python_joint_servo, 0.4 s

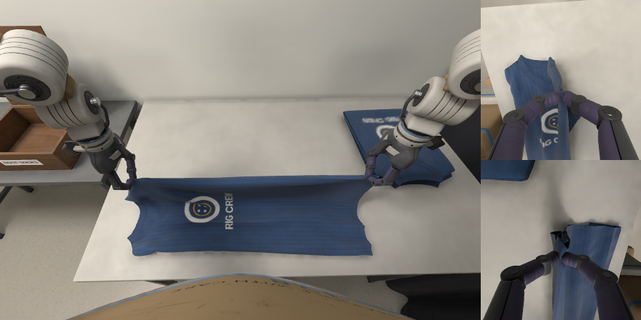R joints 114 46 -126 110 -68 10 -30, 362 -342 157, -2 0 -100, -100 -1 2, 0, tips 0 -8 144, 0 8 144. L joints 112 38 -123 114 -66 8 -17, 353 283 154, -2 0 -100, 100 1 -2, 0, tips 0 9 144, 0 -8 143. Torso joints 551. Base. Head 0 54. Camera 91 0 610, 58 0 -81, 0 -100 0
right.servo_j([1.994, 0.803, -2.204, 1.919, -1.181, 0.171, -0.526])
right.gripper.move(0.000)
right.move_thumb(0.000, -0.008, 0.144)
right.move_index(0.000, 0.008, 0.144)
left.servo_j([1.950, 0.667, -2.138, 1.994, -1.159, 0.146, -0.291])
left.gripper.move(0.000)
left.move_thumb(0.000, 0.009, 0.144)
left.move_index(0.000, -0.008, 0.143)
torso.move(0.551)
base.move(0.000, 0.000, 0.000)
head.move(-0.001, 0.948)

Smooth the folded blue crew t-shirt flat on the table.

right.servo_j([1.895, 0.757, -2.214, 1.799, -1.110, 0.121, -0.583])
right.move_thumb(0.000, 0.018, 0.127)
right.move_index(0.000, -0.028, 0.119)
left.servo_j([1.868, 0.628, -2.165, 1.880, -1.101, 0.091, -0.358])
left.move_thumb(0.000, -0.017, 0.128)
left.move_index(0.000, 0.026, 0.120)
